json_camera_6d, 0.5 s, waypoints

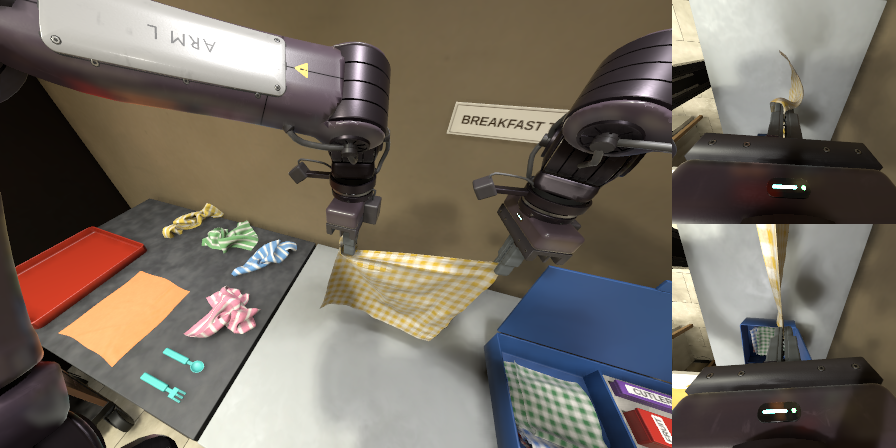R 290 74 394, -1 76 64, 18 -63 75, 2. L 28 43 430, 2 77 64, 35 -60 72, 2. Base. Head 12 40. Camera 688, 0 -76 -64
{"right": {"position": [0.290, 0.074, 0.394], "rotation": [-0.984, -0.123, 0.132, 0.180, -0.633, 0.753], "gripper": 0.002}, "left": {"position": [0.028, 0.043, 0.430], "rotation": [-0.935, -0.212, 0.283, 0.354, -0.603, 0.715], "gripper": 0.002}, "base": [0.000, 0.000, 0.000], "head": [0.209, 0.696]}

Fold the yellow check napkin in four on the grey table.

{"right": {"position": [0.292, 0.075, 0.394], "rotation": [-0.983, -0.120, 0.139, 0.184, -0.632, 0.753], "gripper": 0.000}, "left": {"position": [0.024, 0.043, 0.430], "rotation": [-0.937, -0.219, 0.273, 0.350, -0.602, 0.718], "gripper": 0.000}, "base": [0.000, 0.000, 0.000], "head": [0.209, 0.697]}
